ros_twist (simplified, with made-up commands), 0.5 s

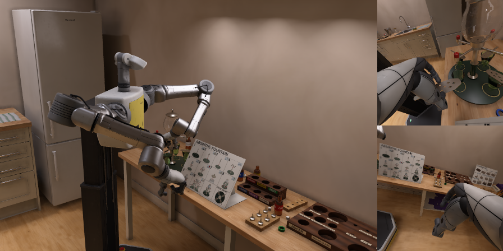R 433 -472 1131, -18 24 -95, 82 57 -1, 20, tips 16 26 122, 17 76 124, 7 47 80, -11 43 71. L 242 276 1022, 9 31 -95, 96 -27 0, 16, tips 16 -28 123, 18 -72 124, 7 -48 68, -11 -46 61. Base. Camera 713 -1596 1782, -18 94 -30, 98 20 3

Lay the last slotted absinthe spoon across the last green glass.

right_twist: {linear: {x: 0.000, y: 0.001, z: 0.000}, angular: {x: 0.00, y: 0.00, z: 0.00}}
right_gripper: {position: 0.020}
right_thumb: {thumb_x: 0.000, thumb_y: 0.000, thumb_z: 0.000}
right_index: {index_x: 0.000, index_y: 0.000, index_z: 0.000}
right_middle: {middle_x: 0.000, middle_y: 0.000, middle_z: 0.000}
right_ring: {ring_x: 0.000, ring_y: 0.000, ring_z: 0.000}
left_twist: {linear: {x: -0.095, y: 0.139, z: -0.134}, angular: {x: -0.01, y: 0.00, z: 0.43}}
left_gripper: {position: 0.000}
left_thumb: {thumb_x: 0.000, thumb_y: 0.000, thumb_z: 0.000}
left_index: {index_x: 0.000, index_y: 0.000, index_z: 0.000}
left_middle: {middle_x: 0.000, middle_y: 0.000, middle_z: 0.000}
left_ring: {ring_x: 0.000, ring_y: 0.000, ring_z: 0.000}
cmd_vel: {linear: {x: 0.000, y: 0.000}, angular: {z: 0.000}}
